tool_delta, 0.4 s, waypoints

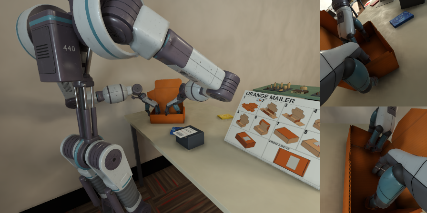R 63 459 1195, 1 100 3, -76 -1 65, 76, tips 21 8 153, 30 104 154, 6 105 154. L -96 455 1225, 0 100 0, -98 0 18, 4, tips 21 -47 150, 29 -71 152, 6 -72 151. Base. Camera 481, -3 29 96, 100 9 0

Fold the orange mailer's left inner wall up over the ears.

R501496521501501500497t500504500i499500500m500500501 L499501500501501500496t503476491i500517495m501508498 B500500500
